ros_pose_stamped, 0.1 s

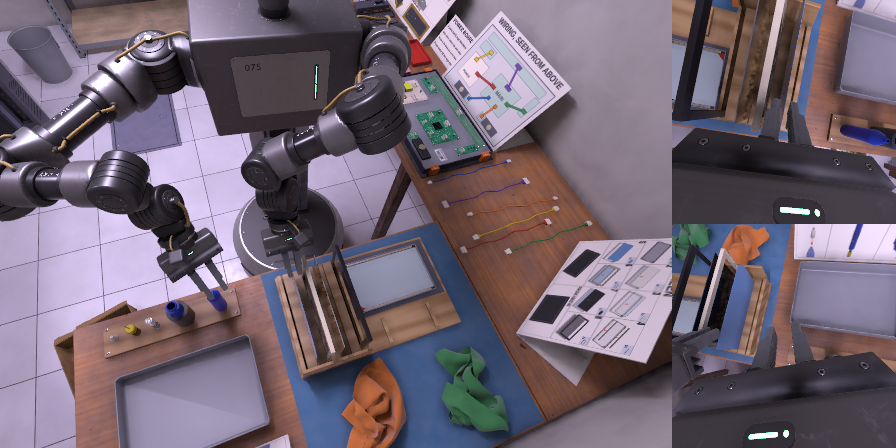R 536 -217 244, 57 30 -76, 46 -89 0, 22. L 500 -45 170, 53 5 -85, 10 -100 0, 12. Base. Camera 798 -78 977, -44 18 -88, 23 97 8
right_pose: {position: {x: 0.5358, y: -0.2167, z: 0.2438}, orientation: {x: -0.913, y: -0.220, z: -0.334, w: 0.083}}
right_gripper: {position: 0.0216}
left_pose: {position: {x: 0.5000, y: -0.0450, z: 0.1699}, orientation: {x: -0.960, y: -0.046, z: -0.275, w: 0.014}}
left_gripper: {position: 0.0118}
base: {forward: 0.0000, left: 0.0000, turn_left: 0.000}

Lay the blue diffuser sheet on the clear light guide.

right_pose: {position: {x: 0.5356, y: -0.2166, z: 0.2440}, orientation: {x: -0.913, y: -0.221, z: -0.334, w: 0.083}}
left_pose: {position: {x: 0.5122, y: -0.0437, z: 0.1517}, orientation: {x: -0.960, y: -0.046, z: -0.276, w: 0.014}}
